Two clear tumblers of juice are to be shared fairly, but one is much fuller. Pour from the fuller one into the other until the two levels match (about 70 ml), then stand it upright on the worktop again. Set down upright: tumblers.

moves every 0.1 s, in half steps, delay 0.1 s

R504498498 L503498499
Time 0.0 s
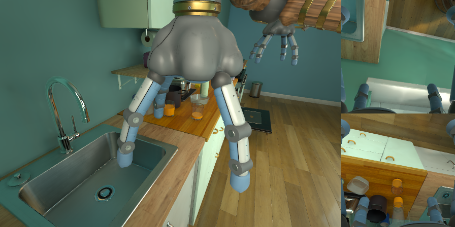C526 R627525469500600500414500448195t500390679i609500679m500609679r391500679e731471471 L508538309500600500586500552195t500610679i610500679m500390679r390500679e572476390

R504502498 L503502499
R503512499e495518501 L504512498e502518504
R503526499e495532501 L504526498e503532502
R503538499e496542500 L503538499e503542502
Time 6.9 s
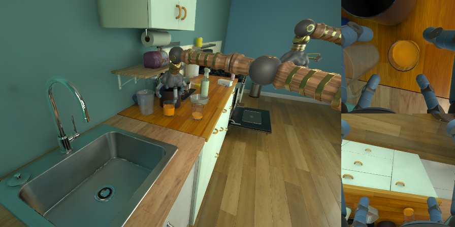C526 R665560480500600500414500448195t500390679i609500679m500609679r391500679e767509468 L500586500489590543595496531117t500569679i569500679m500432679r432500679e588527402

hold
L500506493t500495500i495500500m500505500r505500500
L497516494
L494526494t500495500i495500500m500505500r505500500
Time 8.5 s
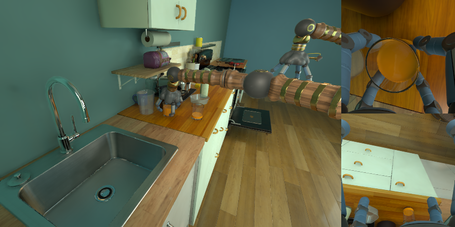C526 R665560479500600500414500448195t500390679i609500679m500609679r391500679e767509468 L497611499489590543595496532078t500549679i552500679m500452679r451500679e584540400

L501506494m500505500
L503502495t500501500m500505500
L503500495m500505500
Lm500505500
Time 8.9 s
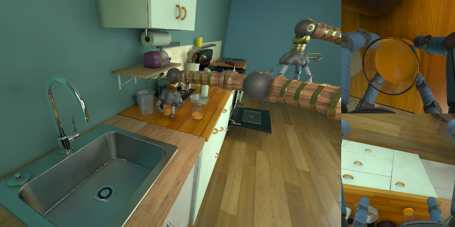C526 R665560479500600500414500448195t500390679i609500679m500609679r391500679e767509468 L497612499489590543595496532073t500550679i553500679m500457679r450500679e584540400

Lm500506500
Lt500491498i488500497m500510496r511500497
Lt500483495i477500493m500520491r522500493
Lt500477492i470500489m500528486r529500489
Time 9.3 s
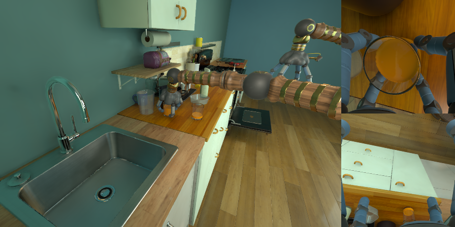C526 R665560479500600500414500448195t500390679i609500679m500609679r391500679e767509468 L497613499489590543595496531067t500549679i550499679m500462678r453500678e584541400

hold
Lt500479492
hold
Li473502490
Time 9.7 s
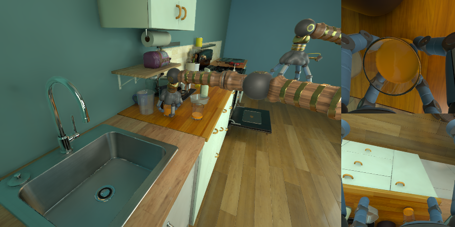C526 R665560479500600500414500448195t500390679i609500679m500609679r391500679e767509468 L497613499489590543595496531066t500548679i549499678m500462678r454499678e584540400

hold
hold
L503496495
hold
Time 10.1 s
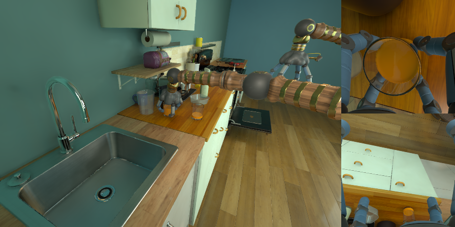C526 R665560479500600500414500448195t500390679i609500679m500609679r391500679e767509468 L497613499489590543595496532066t500548679i549499678m500462678r454499678e584540400

hold
hold
L501492494500500500500
L502486492498500499500
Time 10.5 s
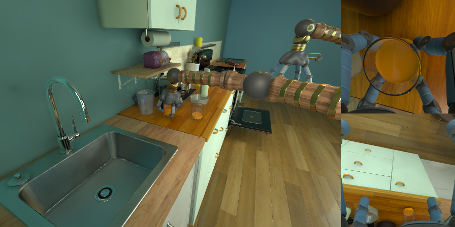C526 R665560479500600500414500448195t500390679i609500679m500609679r391500679e767509468 L498613499489590543595496532066t500548679i549499678m500462678r454499678e585540400

L506478490497500501500
L510472483
L519464472495500504500
L528460461491498507500
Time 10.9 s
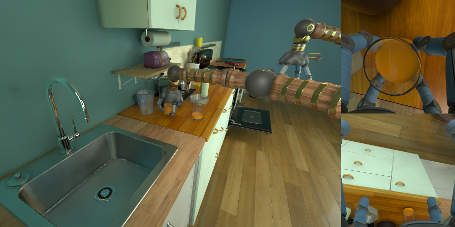C526 R665560479500600500414500448195t500390679i609500679m500609679r391500679e767509468 L499608496488591540595498532066t500548679i549499678m499462678r454499678e591538404

Re492504502 L539462453491498507500e572482528
Re492502502 L542468448489500507500e575484526
L547472444486500508500e578492520
L552476443483500509500e580498517
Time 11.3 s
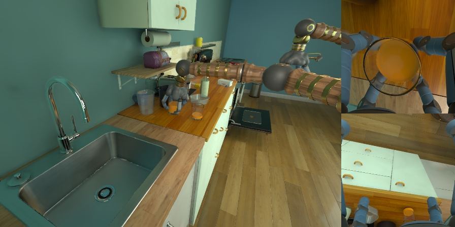C526 R665560480500600500414500448195t500390679i609500679m500609679r391500679e767508468 L508601485483593533595506532066t500548679i549499678m499462678r454499678e612534410

L556482445483500509500m501526488r527500489
R499498497 L558486448483500509500
L559488455485500510500
L556490463486498508500e566512502
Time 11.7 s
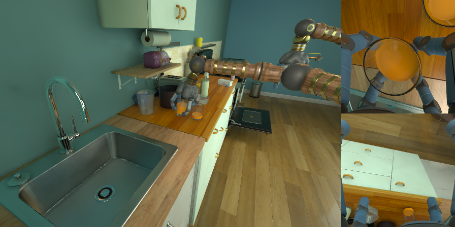C526 R665560480500600500414500448195t500390679i609500679m500609679r391500679e767509468 L521599474476594523594517530066t500548679i549499678m500462678r454499678e632536413

L554490476487498506500e554510499
L546492485488500505500e538512499
L533494496491500504500e519510499
L517494503
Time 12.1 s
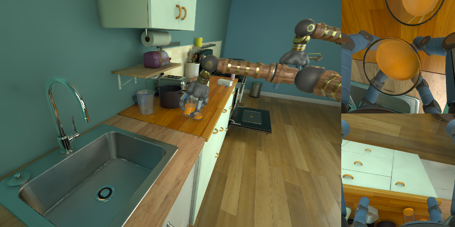C526 R665560479500600500414500448195t500390679i609500679m500609679r391500679e767509468 L530598471472595517593522529066t500548679i549499678m500462678r454499678e642537412

L506494501
hold
hold
hold
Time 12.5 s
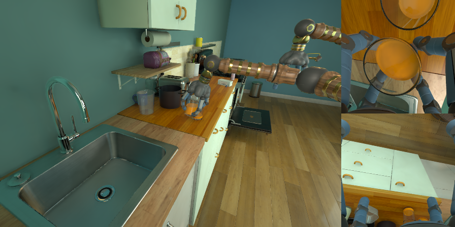C526 R665560480500600500414500448195t500390679i609500679m500609679r391500679e767508468 L531598472472595515593523529066t500548679i549499678m500462678r454499678e644537412

R500498496
L501496498t500478492i471501490m500528487r529501489
L500496500
hold
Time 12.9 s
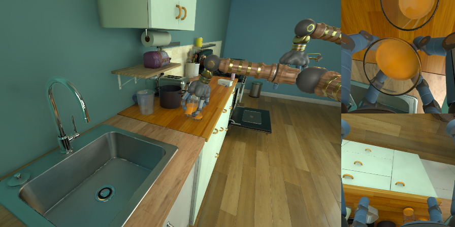C526 R665560480500600500414500448195t500390679i609500679m500609679r391500679e767508468 L531598472472595515593523529066t500548679i548499678m499462678r454500678e644537412

hold
hold
hold
hold
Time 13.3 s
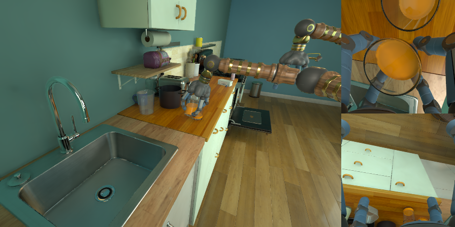C526 R665560480500600500414500448195t500390679i609500679m500609679r391500679e767508468 L531598472472595515593523529066t500548679i548499678m499462678r454500679e644537412

hold
hold
hold
hold
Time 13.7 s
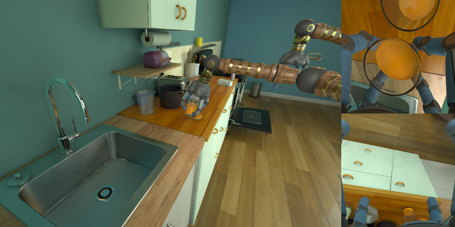C526 R665560480500600500414500448195t500390679i609500679m500609679r391500679e767508468 L531598472472595515593523529066t500548679i548499678m499462678r454500679e644537412

hold
hold
hold
hold
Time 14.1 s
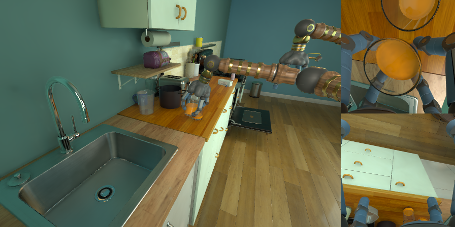C526 R665560480500600500414500448195t500390679i609500679m500609679r391500679e767508468 L531598472472595515593523529066t500548679i548499678m499462678r454500679e644537412

L499496497499500502500
L501494498496500502500
L503490499495500504500
L503486502491500507500
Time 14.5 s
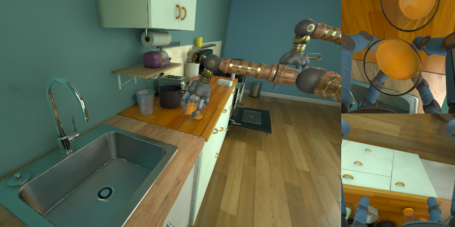C526 R665560480500600500414500448195t500390679i609500679m500609679r391500679e767508468 L531597472470594513592526529066t500548679i548499678m499462678r454500679e644538412

L505484503485500510500
L508482507480500514500
L508480510477500516500
L508480510473500519500
